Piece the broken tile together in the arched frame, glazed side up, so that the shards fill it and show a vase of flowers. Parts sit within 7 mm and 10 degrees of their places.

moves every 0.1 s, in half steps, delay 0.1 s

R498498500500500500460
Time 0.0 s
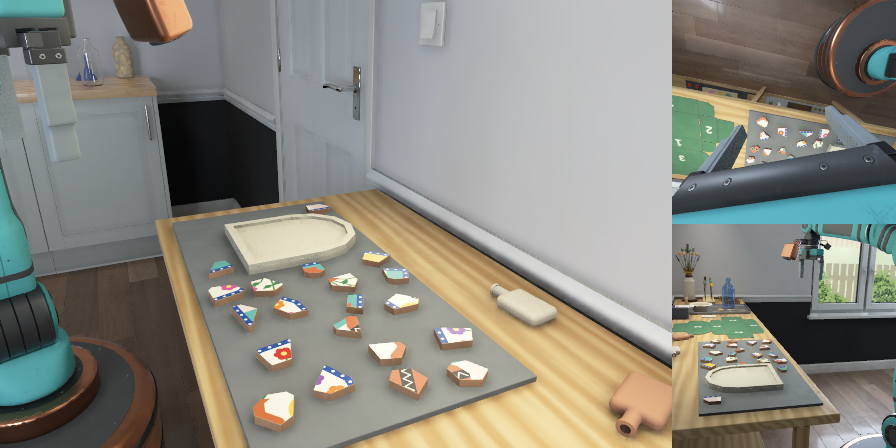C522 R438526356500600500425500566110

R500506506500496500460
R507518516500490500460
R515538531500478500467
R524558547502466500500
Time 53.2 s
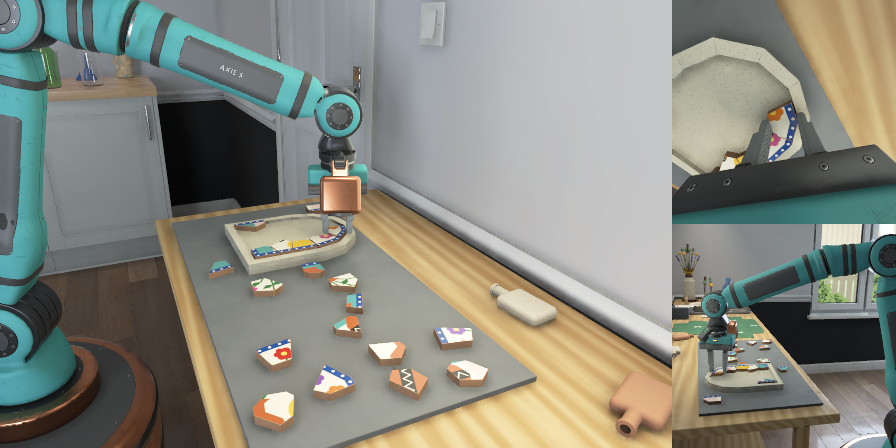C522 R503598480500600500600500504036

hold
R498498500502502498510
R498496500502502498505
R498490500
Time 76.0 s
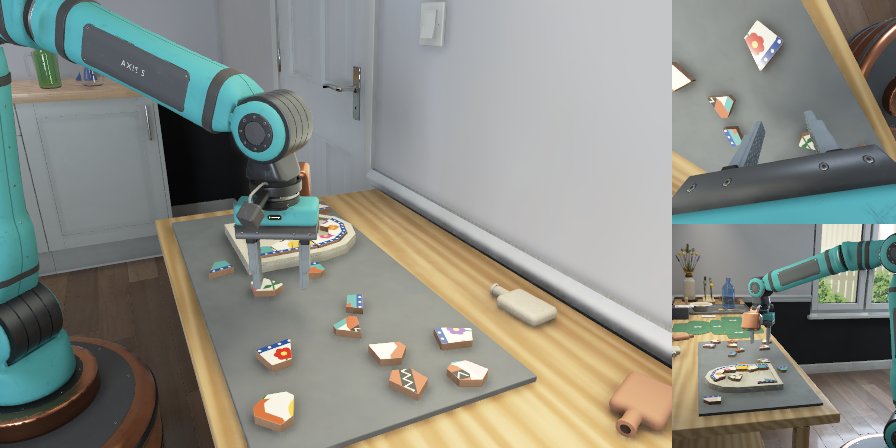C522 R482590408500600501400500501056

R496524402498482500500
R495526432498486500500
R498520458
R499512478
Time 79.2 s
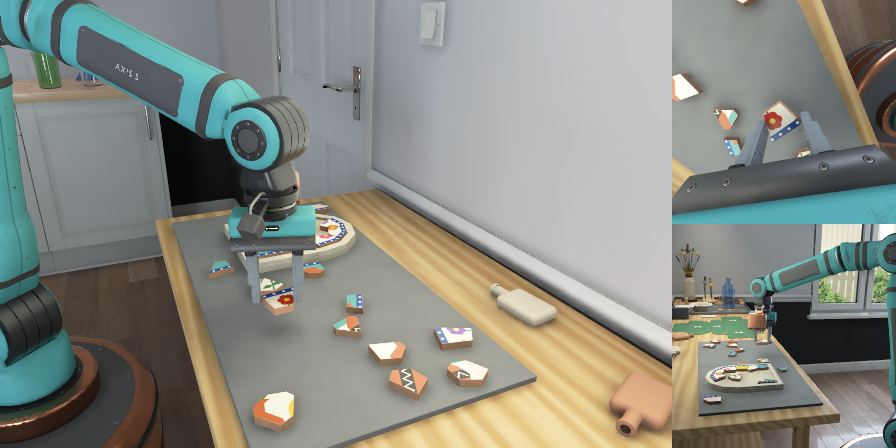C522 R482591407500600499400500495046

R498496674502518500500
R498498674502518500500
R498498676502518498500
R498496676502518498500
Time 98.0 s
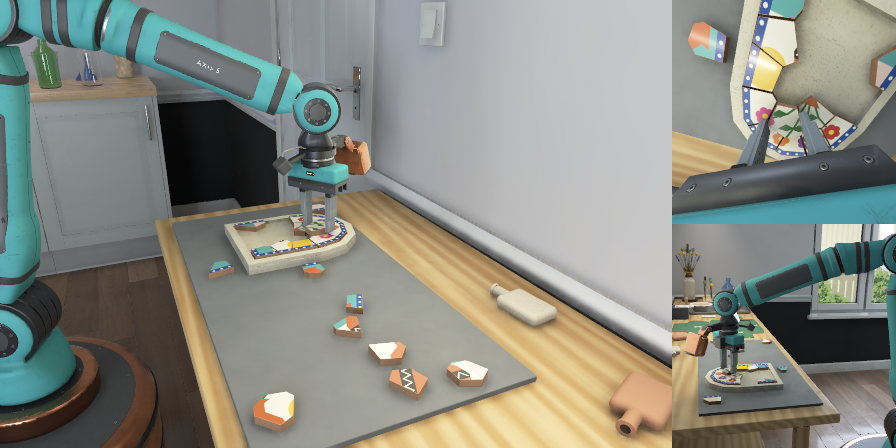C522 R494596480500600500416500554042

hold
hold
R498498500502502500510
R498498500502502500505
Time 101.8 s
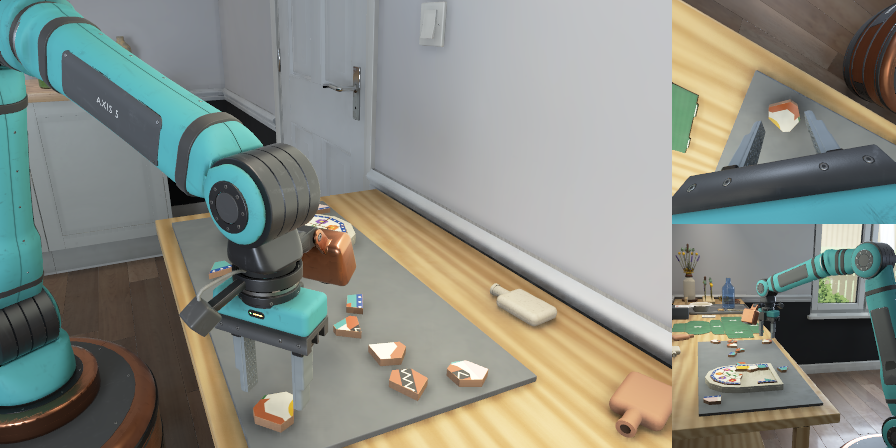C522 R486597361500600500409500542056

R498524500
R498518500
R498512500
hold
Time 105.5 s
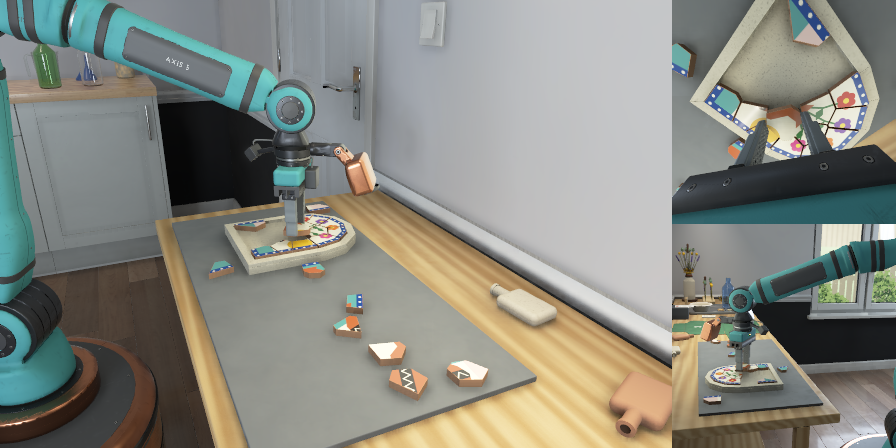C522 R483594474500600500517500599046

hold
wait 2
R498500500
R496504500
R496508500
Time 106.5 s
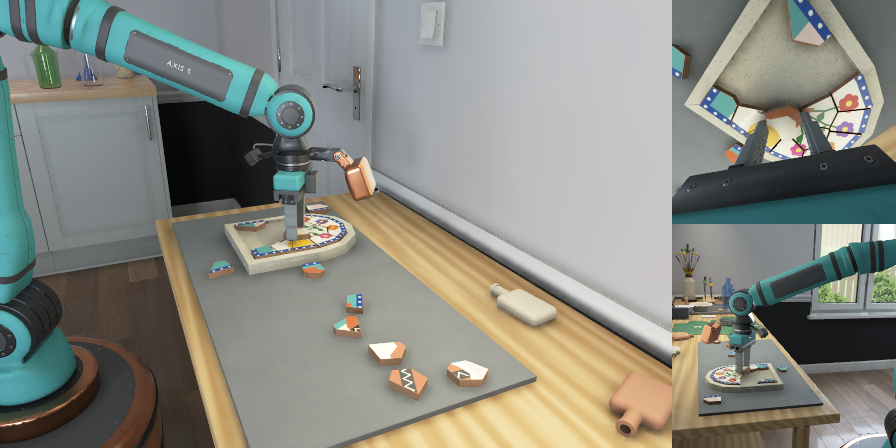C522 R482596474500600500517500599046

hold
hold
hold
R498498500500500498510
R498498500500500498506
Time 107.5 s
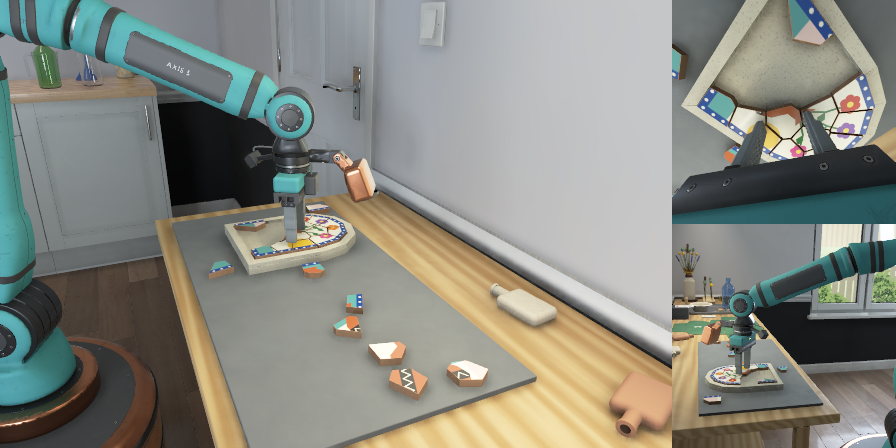C522 R483597474500600500517500599052

R505470482500502500500
R514468459500506500500
R525470433500508500500
R538476404500512500492
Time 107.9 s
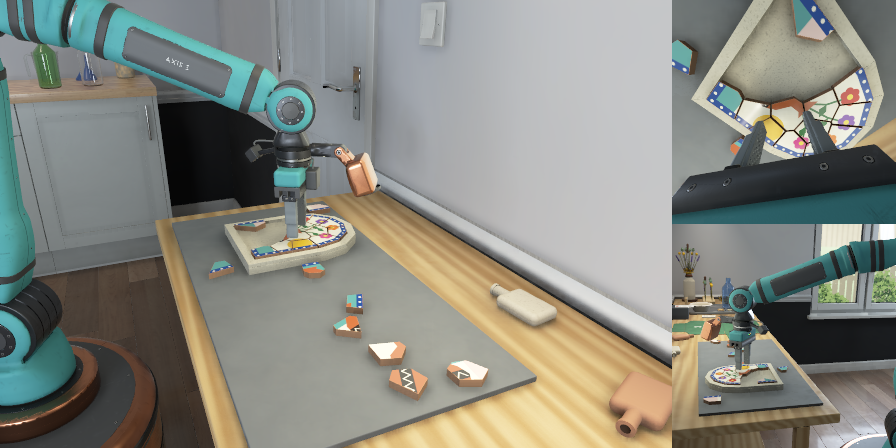C522 R484593471500600500518500598052

R551482376500516500500
R558490357500520500500
R561494347500522500500
R561496343498522500500
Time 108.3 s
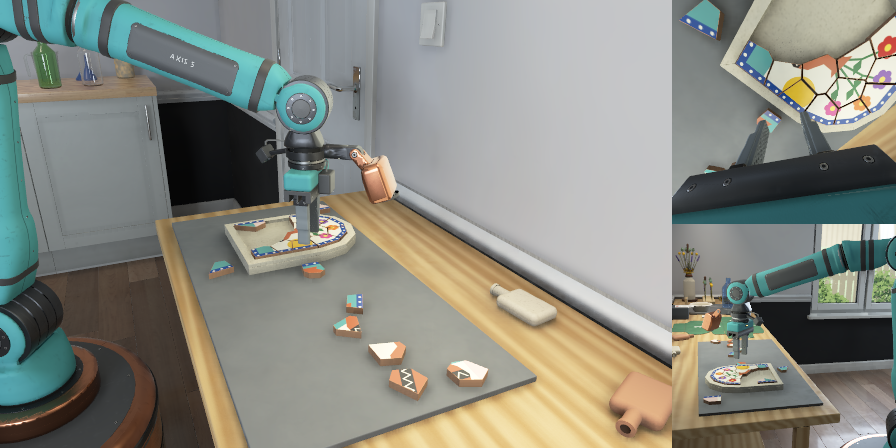C522 R491590453500600501526499597044

R561498343498520500500
R561498343498520500500
R563498343498520500500
R563498343498522500500
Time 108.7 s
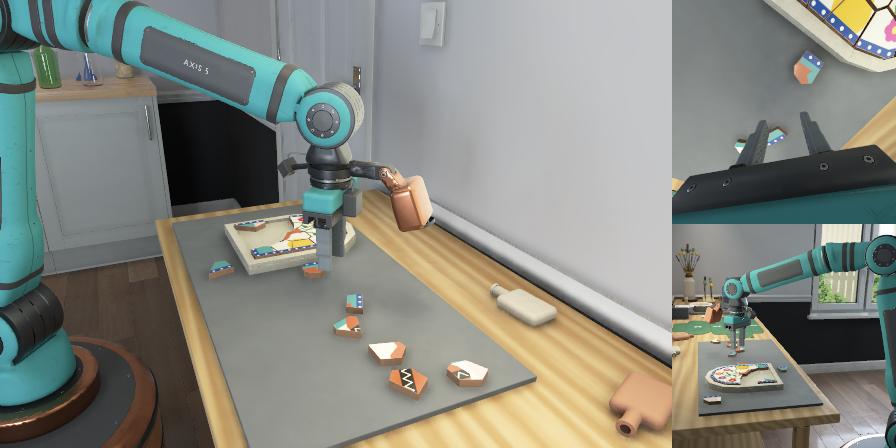C522 R502590428500600501538499593044

R563498343498522500500
R563500343498522498500
R563502343498520498500
R558510353498520498500
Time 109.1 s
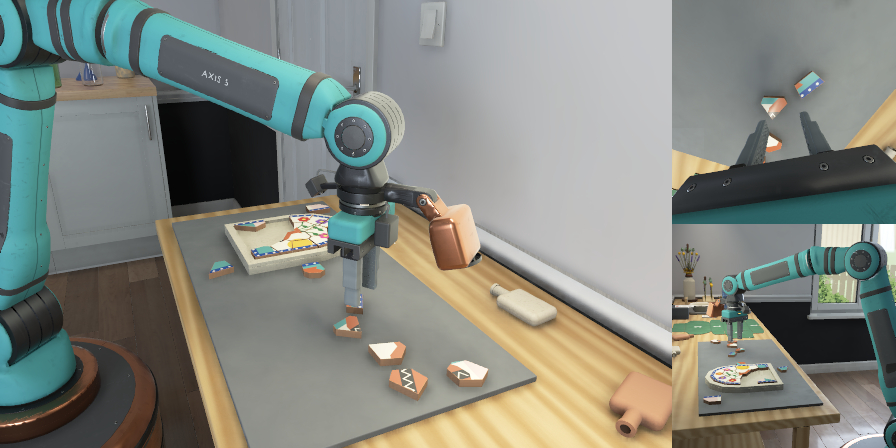C522 R513590402500600501549499587044

R551518374498516500500
R538524402498514500500
R527524433
R514520459500506500500
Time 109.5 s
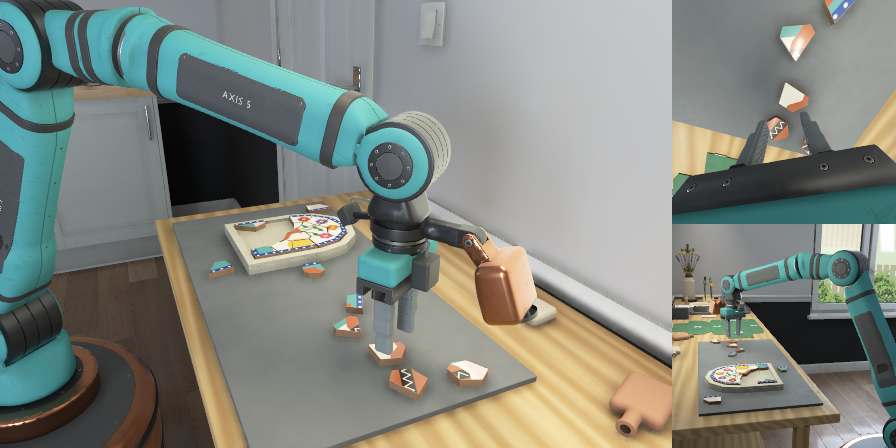C522 R522593379500600500558500582044

R507510480
hold
hold
R498498500
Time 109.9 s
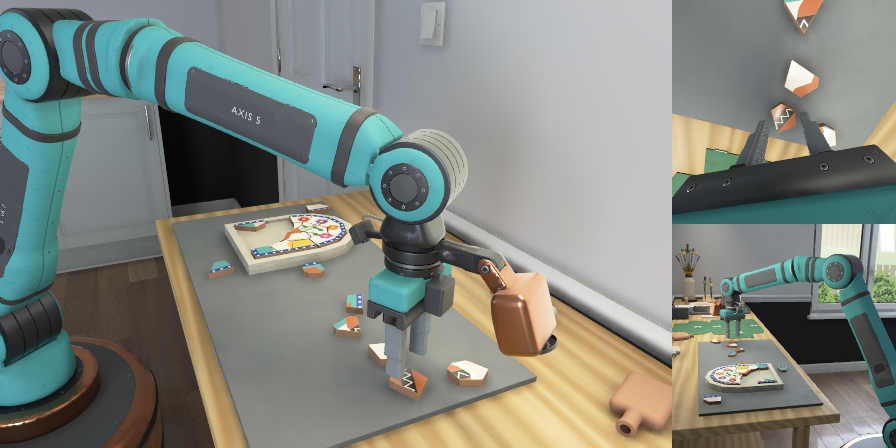C522 R524596374500600501560500580044

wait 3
R498508500
R500520498
R500526498
R498526498
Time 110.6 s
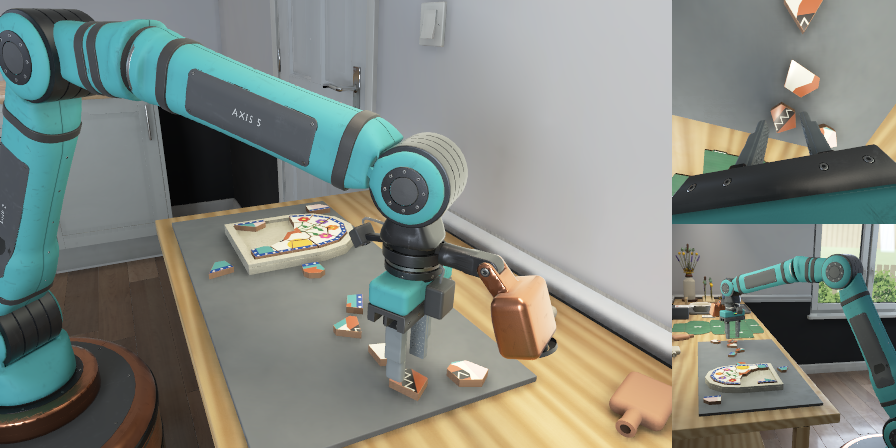C522 R524597374500600500560500580044

R498518500
R498510500
R498504500
R498500500500500498486
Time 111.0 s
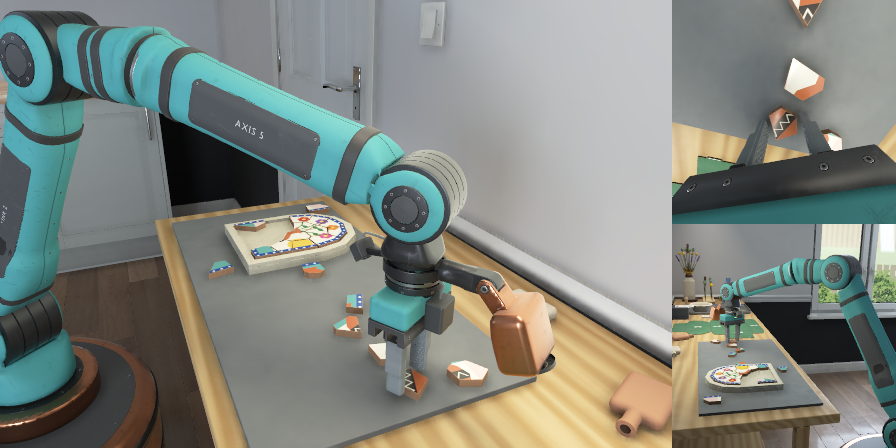C522 R524602374500600501560500580044

hold
hold
hold
R498496500
R498486500
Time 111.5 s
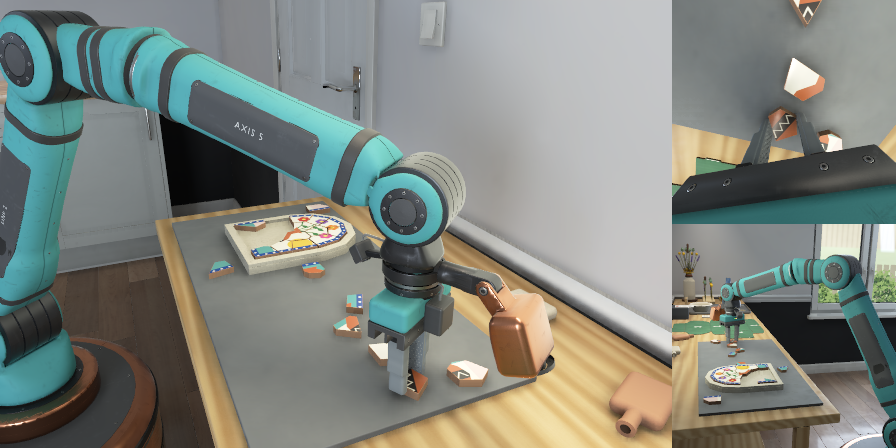C522 R524602374500600500560499580034

R496474502
R490458510
R483448525500498500500
R472448549500496500500
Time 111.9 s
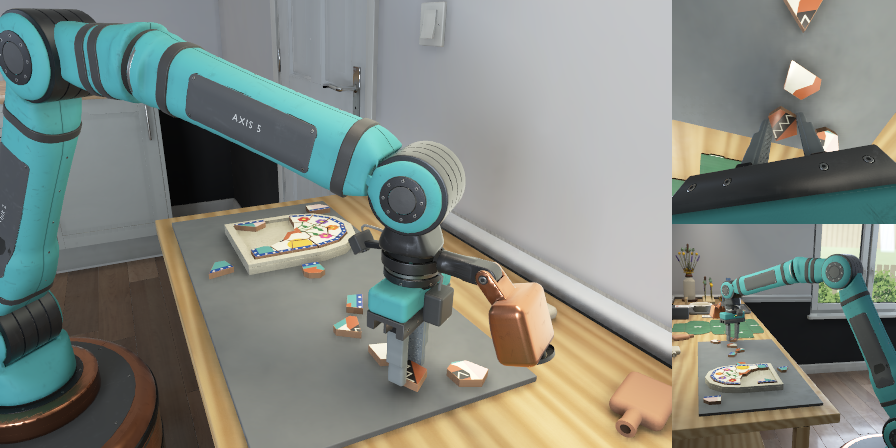C522 R524598375500600501560499580034

R459454574500492500500
R446464600500490500500
R435476623500486500500
R428486635500486500500
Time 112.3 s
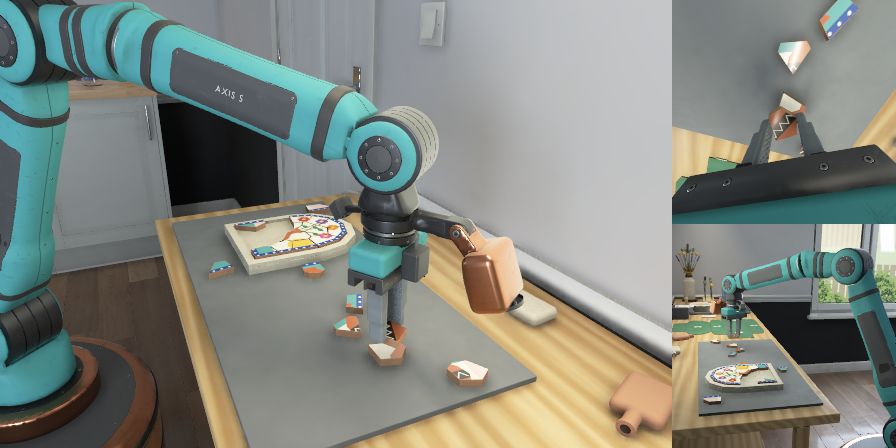C522 R517591388500600500556500583034

R424492639500486500500
R424496639500486500500
R424498641502486500500
R424498641502484500500
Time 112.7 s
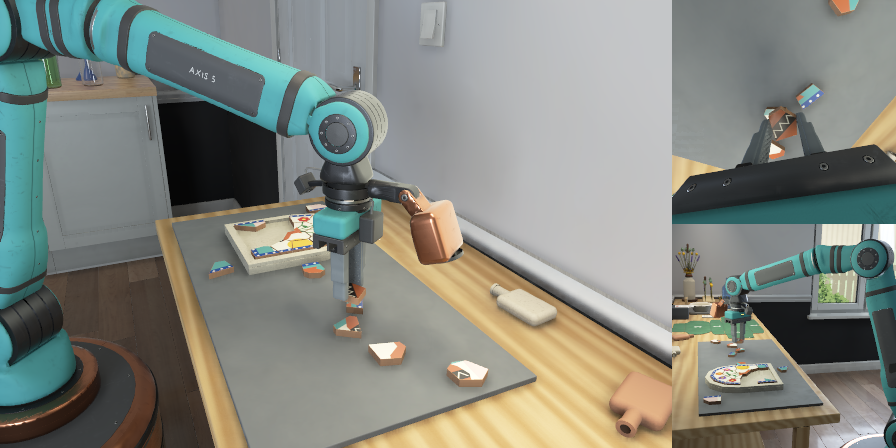C522 R505590411500600499549500587034

R424496641502484500500
R424496641502484500500
R424496641502486500500
R424496641502486500500
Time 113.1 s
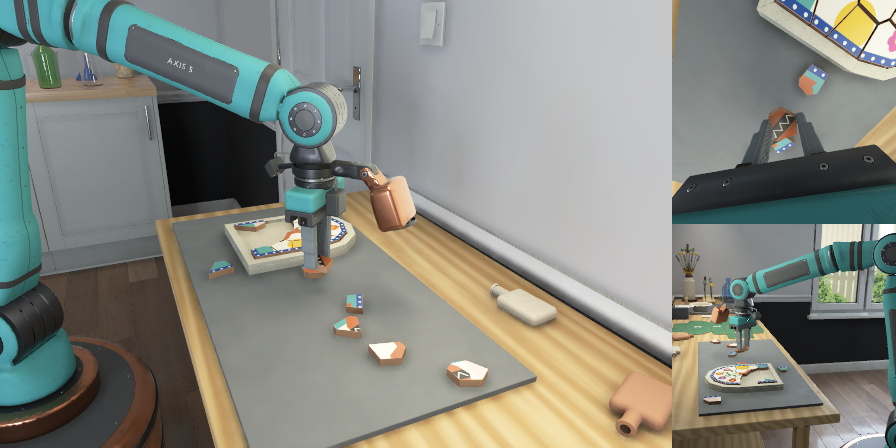C522 R493590434501600500541500591034

R424498641500486500500
R424500641500486500500
R426502637502486500500
R433508623502488502500
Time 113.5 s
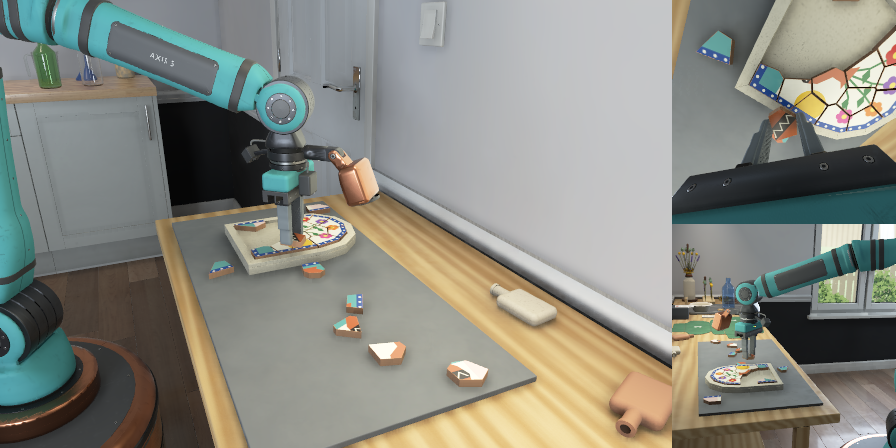C522 R481591458501600499533501594034

R444512603502490502500
R461516574502492502500
R474514549502494500500
R485510527
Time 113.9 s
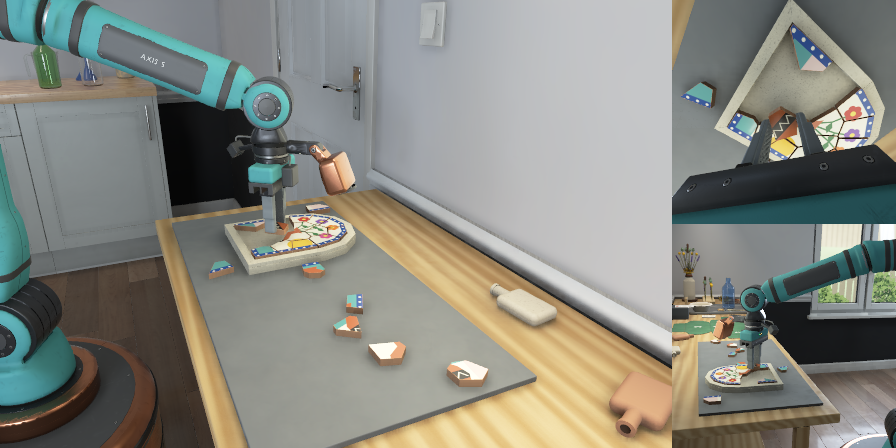C522 R473593474500600500528500596034

hold
hold
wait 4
R498502500
R498506500
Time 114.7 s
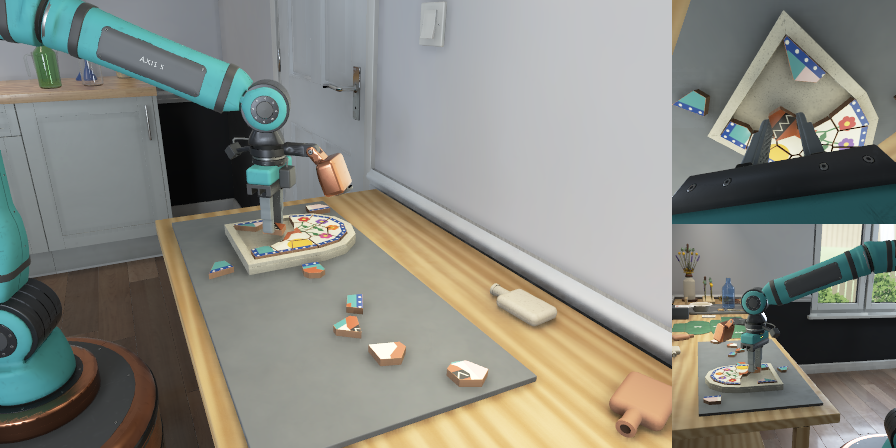C522 R471594476500600500527500596034

R498510500
R496512500
R496512500
R496512500
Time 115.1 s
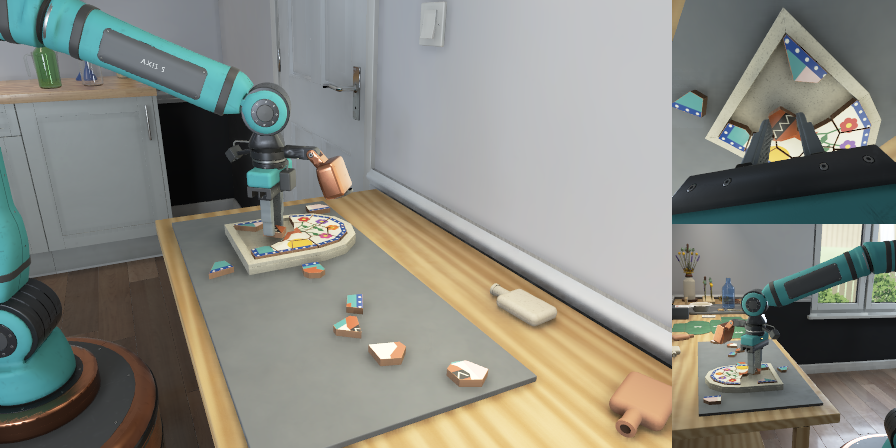C522 R471596476500600500527500596034

R498510500
R498506500
R498502500
hold
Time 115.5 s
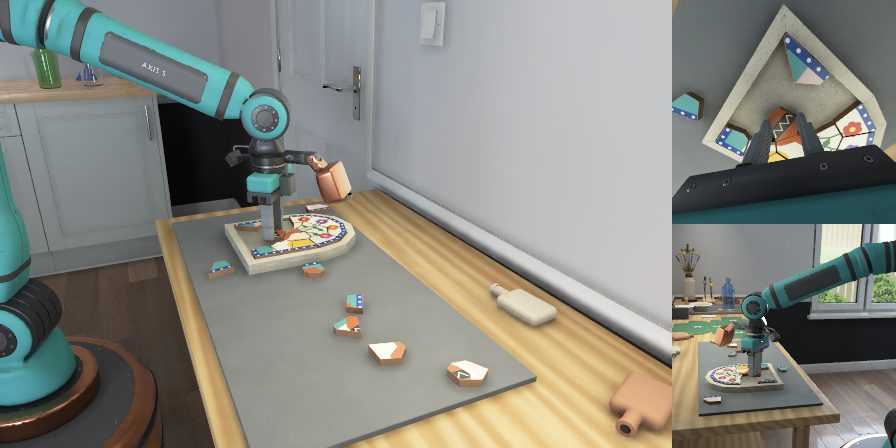C522 R471598477500600500527500596034

hold
R498498500500500500510
R498498500500500500506
hold
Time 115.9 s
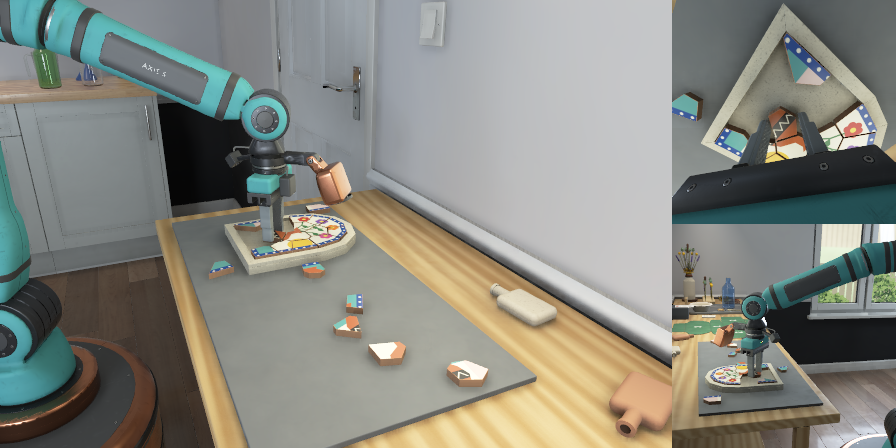C522 R471598477500600500527500596045

hold
R498496500
R498490500
R500480498500502500500
R505470488500506500500
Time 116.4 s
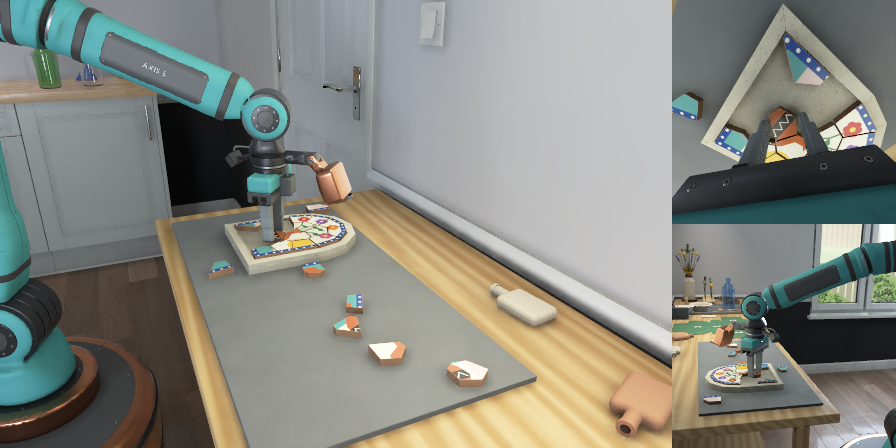C522 R471598477500600500527500596040

R515464475500514500500
R532464453500526500500
R549468430500538500513
R570476401500552500500
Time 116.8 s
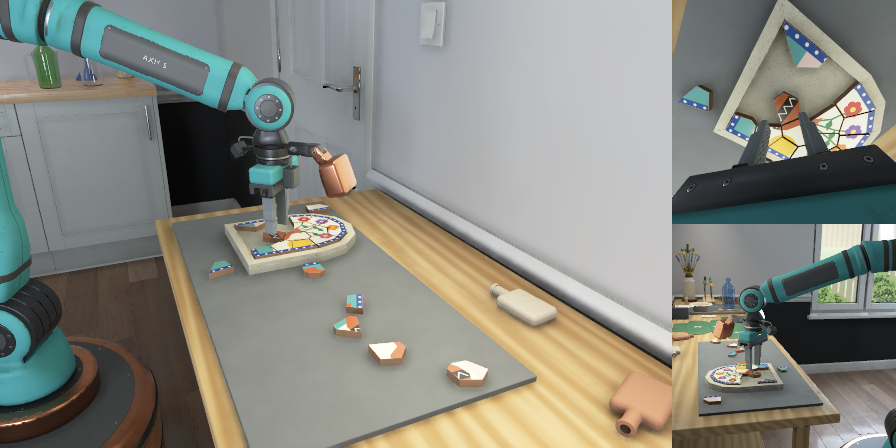C522 R475592472500600500536500593040

R585484382500564500500
R594490370498570500500
R596494366498572500500
R598496364498574500500
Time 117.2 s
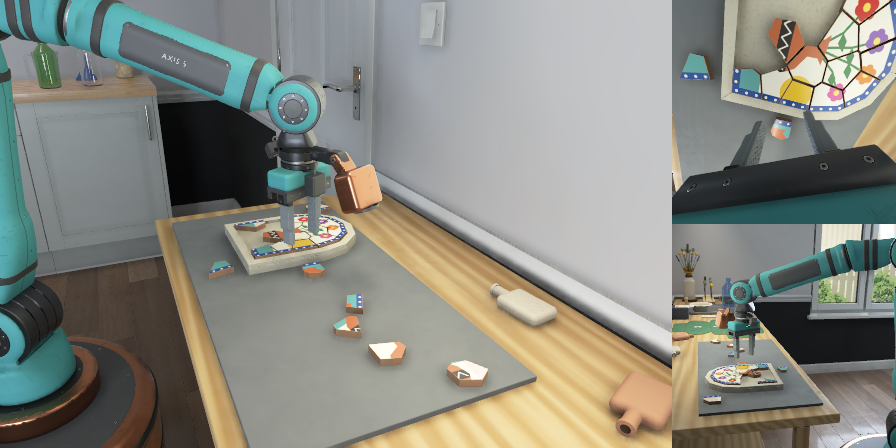C522 R489590453500600501566500575053

R598498362498574500500
R598498362498574500500
R598498362498574498500
R598498364498574498500
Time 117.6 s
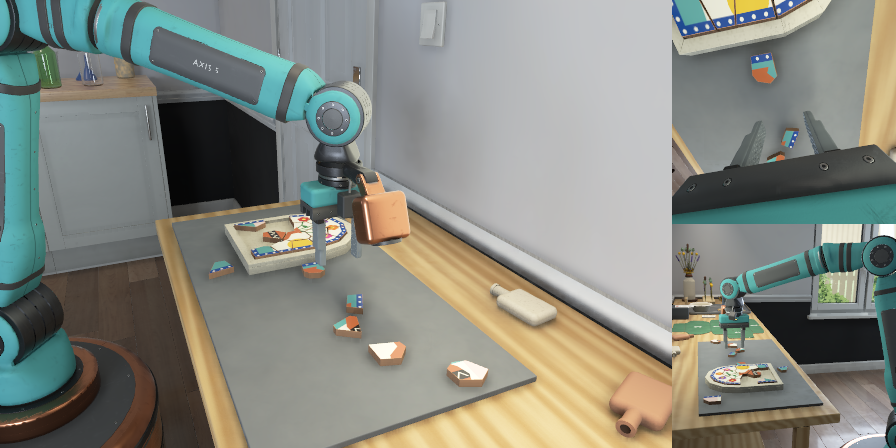C522 R505590430499600501591500541053

R598498364498574498500
R598498364498574500500
R598498364500574500500
R598502364500572500500
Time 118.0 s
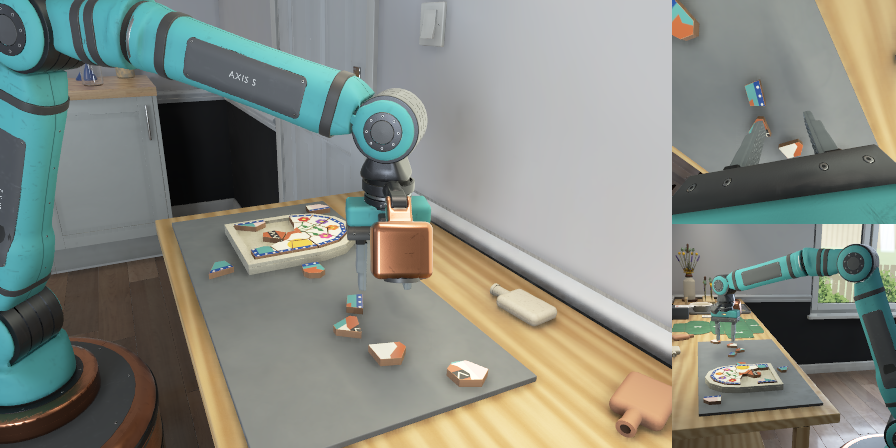C522 R522590408500600500600500499053

R594506366500572500500
R585514380498564500500
R570520401498554500500
R549524432498538498500
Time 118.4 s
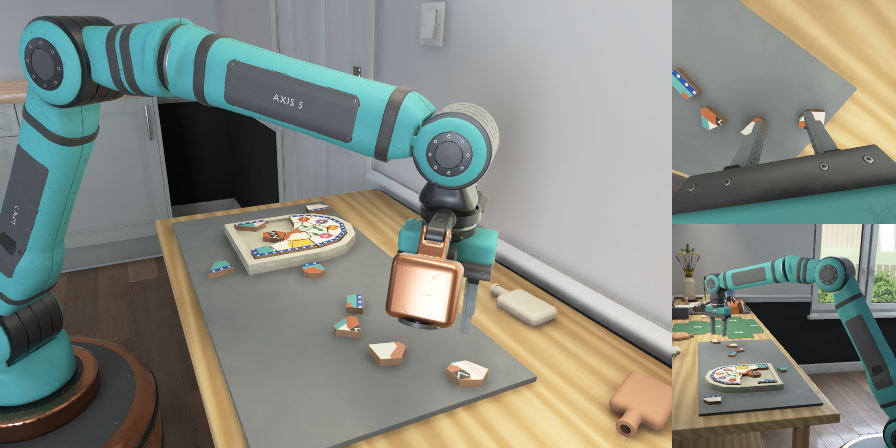C522 R538592386500600501592501460053

R532522455500524498500
R515514475500512498500
R507508488500506500500
hold
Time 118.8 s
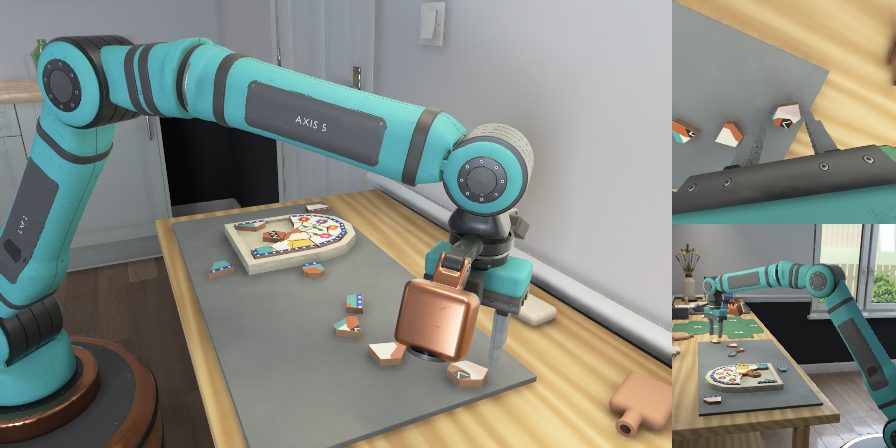C522 R543596378500600500585500447053

hold
hold
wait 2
R498508500
R498520500
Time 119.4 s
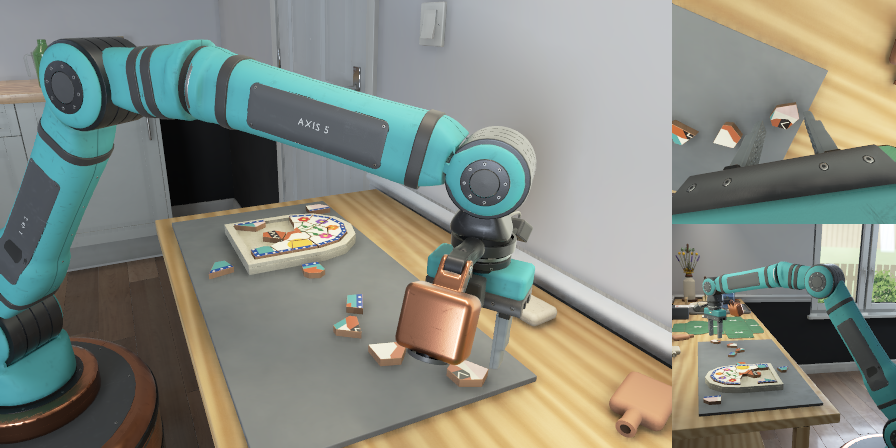C522 R544596378500600500585500447053

R498526500
R498524500
R498516500
R498512500
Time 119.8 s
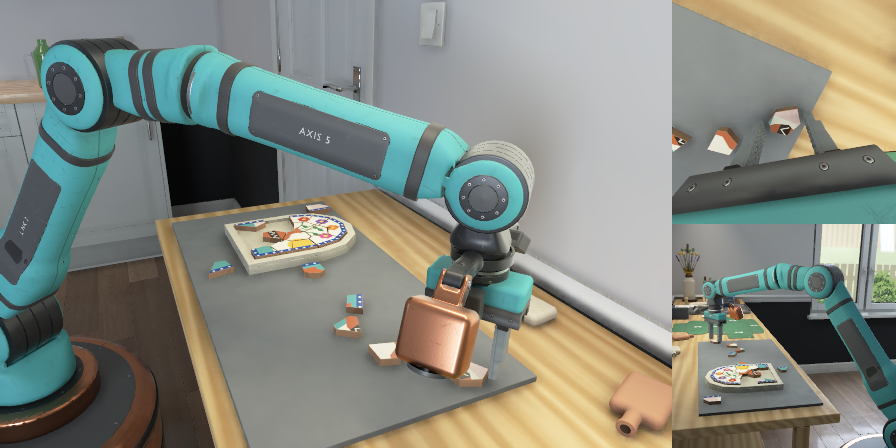C522 R544600378500600500585500447053

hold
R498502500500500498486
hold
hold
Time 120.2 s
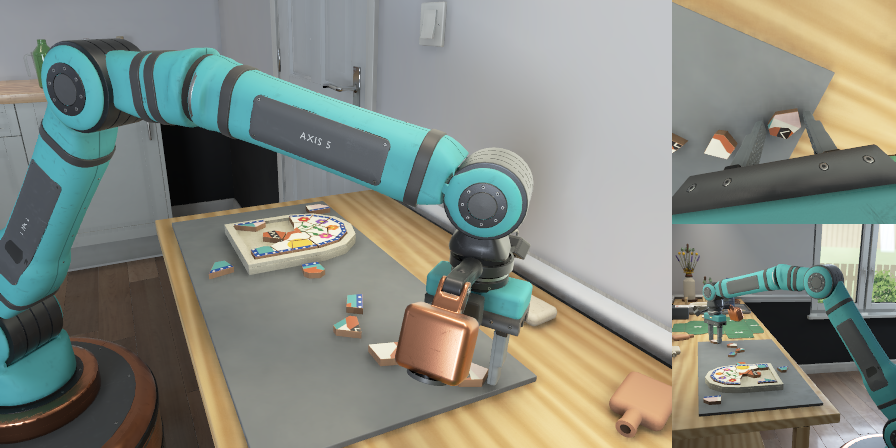C522 R544602378500600500585500447044

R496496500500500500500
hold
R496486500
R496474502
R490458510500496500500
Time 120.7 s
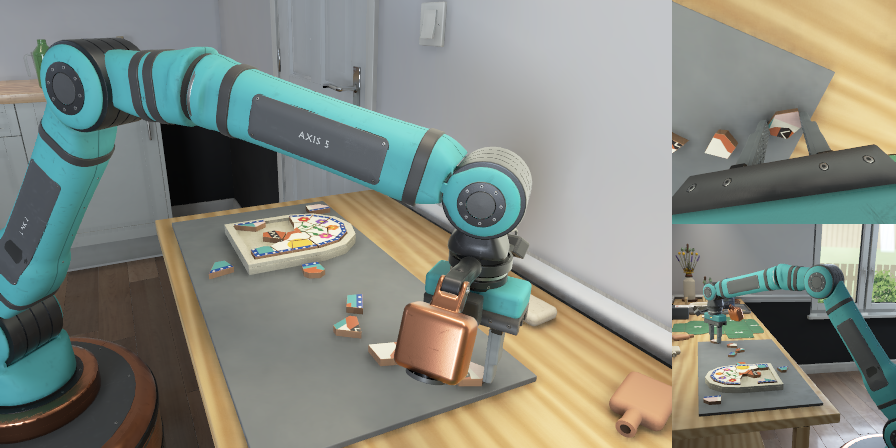C522 R543601378500600500585500447043

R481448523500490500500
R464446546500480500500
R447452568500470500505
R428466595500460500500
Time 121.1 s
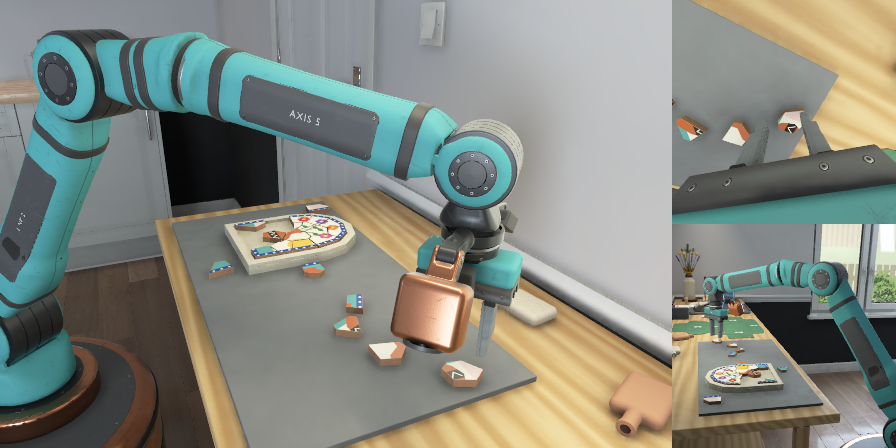C522 R540594383500600500588500453040

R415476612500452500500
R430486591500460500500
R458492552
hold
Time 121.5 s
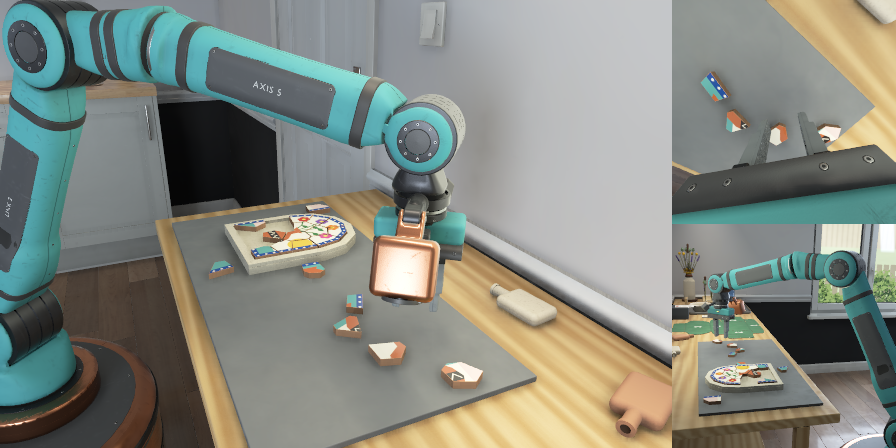C522 R528590399500600500597500475039

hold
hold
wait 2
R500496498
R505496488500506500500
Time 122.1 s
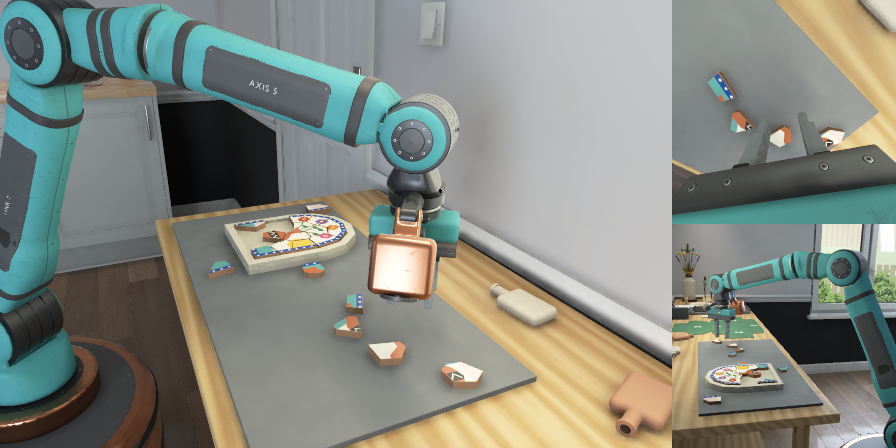C522 R528590400500600500597500477039

R515496471500512500500
R532500445500524500500
R547504422500534500514
R556514409500542500500
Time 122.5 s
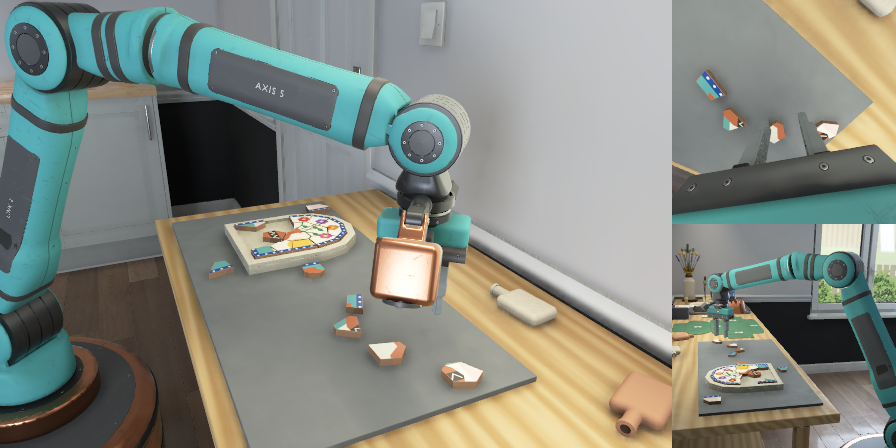C522 R531590394500600500595500469039

R556520407500542500500
R545524426500534498500
R530522447500524498500
R515514471500514498500
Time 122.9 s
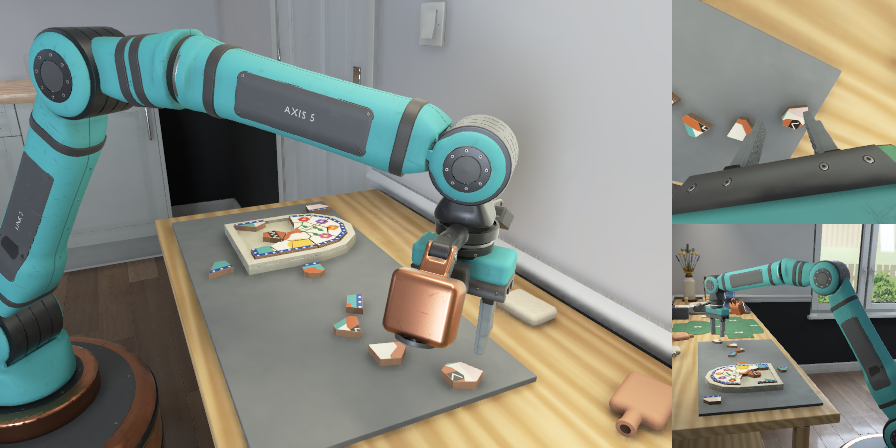C522 R540594380500600500586500448053

R505506488
R502502496
hold
hold
